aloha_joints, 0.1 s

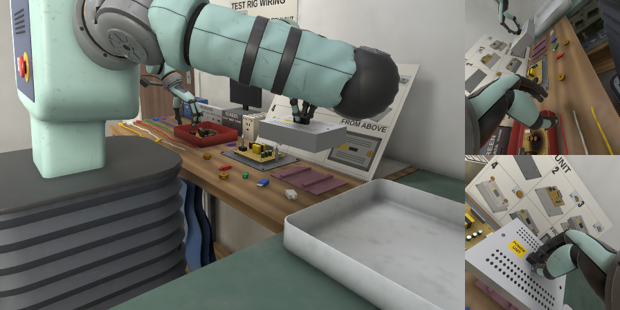R joints 54 59 -45 129 78 -109 104, 462 -171 969, 1 1 -100, 100 3 1, 9, tips 12 28 104, 19 49 105, 5 50 105. L joints 83 87 -101 136 74 -28 20, 353 192 909, 1 0 -100, -46 89 0, 38, tips 12 -14 105, 20 -64 105, 6 -64 105. Torso joints 254. Base. Camera -141 -713 1144, 56 76 -32, 80 -60 -1
[1.448, 1.526, -1.761, 2.377, 1.287, -0.496, 0.351, 0.47, 0.012, -0.014, 0.105, 0.020, -0.064, 0.105, 0.006, -0.064, 0.105, 0.950, 1.024, -0.780, 2.247, 1.362, -1.899, 1.811, 0.11, 0.012, 0.028, 0.104, 0.019, 0.049, 0.105, 0.005, 0.050, 0.105, 0.254, 0.000, 0.000, 0.000]

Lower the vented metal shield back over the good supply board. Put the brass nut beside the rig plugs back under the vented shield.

[1.453, 1.527, -1.769, 2.373, 1.309, -0.496, 0.332, 0.47, 0.012, -0.014, 0.105, 0.020, -0.064, 0.105, 0.006, -0.065, 0.105, 1.084, 0.834, -0.893, 2.167, 1.389, -2.058, 1.992, 0.00, 0.014, 0.045, 0.098, 0.018, 0.040, 0.101, 0.005, 0.041, 0.101, 0.254, 0.000, 0.000, 0.000]
